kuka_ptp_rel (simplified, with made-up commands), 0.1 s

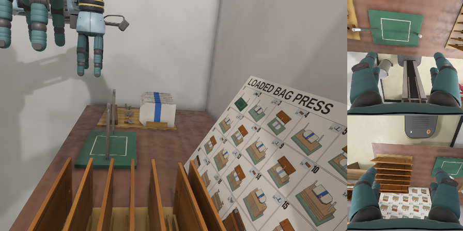R joints -10 136 29 127 -45 74 136, 350 -219 322, 0 1 -100, 0 100 1, 112, tips 19 -66 131, 19 66 131, -19 66 131, -19 -66 131. L joints 89 35 -77 112 -86 102 -12, 401 79 251, 0 1 -100, 0 -100 -1, 112, tips 19 66 131, 19 -66 131, -19 -66 131, -19 66 131. Torso joints 740. Base. Camera 450 -621 333, 24 93 -27, 97 -23 10

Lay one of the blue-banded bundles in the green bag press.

R: PTP_REL {A1 0.05, A2 -0.10, A3 -0.09, A4 0.02, A5 -0.06, A6 0.02, A7 -0.06}
L: PTP_REL {A1 0.02, A2 -0.11, A3 -0.02, A4 -0.07, A5 0.00, A6 0.02, A7 0.04}
SET_base({forward 6.9, left 20.0, turn_left -1.93})
